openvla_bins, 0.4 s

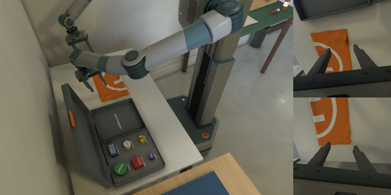R -388 -279 1438, 27 61 75, -96 27 12, 74. L -282 -64 1283, 21 51 84, -90 43 -4, 74. Base. Camera 1005, 1 -66 -75

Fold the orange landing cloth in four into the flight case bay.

141 77 133 134 180 218 147 133 103 157 112 53 55 148 128 128 128
